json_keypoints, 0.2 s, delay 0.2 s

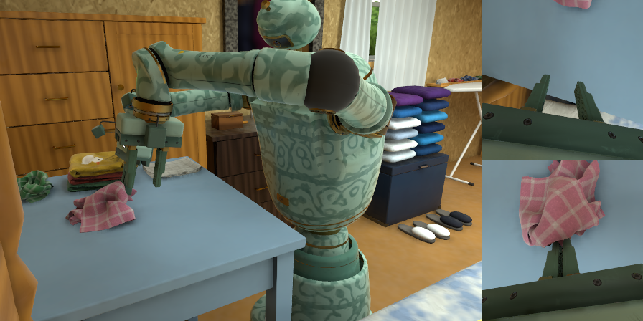R 593 -64 878, 27 3 -96, 11 -99 0, 3. L 600 148 970, 18 -8 -98, -98 0 -18, 40. Base. Camera 757 789 1204, -48 -83 -30, -87 50 -1
{"right": {"points": [561.0, -67.1, 993.1, 591.9, -52.4, 877.5, 594.3, -75.3, 877.6]}, "left": {"points": [578.9, 157.8, 1088.2, 570.5, 147.5, 965.2, 629.4, 147.8, 975.7]}, "base": [0.0, 0.0, 0.000]}

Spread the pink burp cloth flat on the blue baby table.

{"right": {"points": [511.5, -56.1, 991.2, 532.9, -44.3, 873.3, 534.3, -64.4, 873.3]}, "left": {"points": [578.9, 157.9, 1088.1, 570.5, 147.7, 965.1, 629.4, 147.9, 975.7]}, "base": [0.0, 0.2, 0.000]}
